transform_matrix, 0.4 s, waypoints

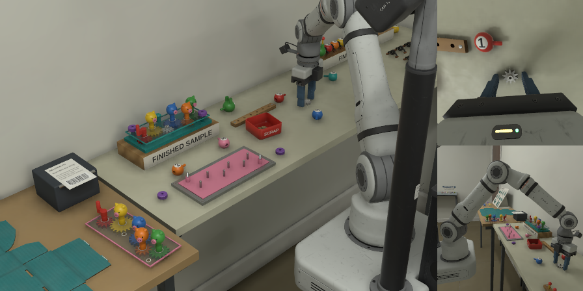R 554 -287 16, 1 -1 -100, 18 -98 1, 50. Camera -601 1118 945, 64 -57 -52, -68 -73 -3
matrix: 0.984 0.180 0.006 0.554 0.180 -0.984 -0.007 -0.287 0.004 0.008 -1.000 0.016; gripper: 0.050

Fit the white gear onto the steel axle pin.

gripper: 0.029
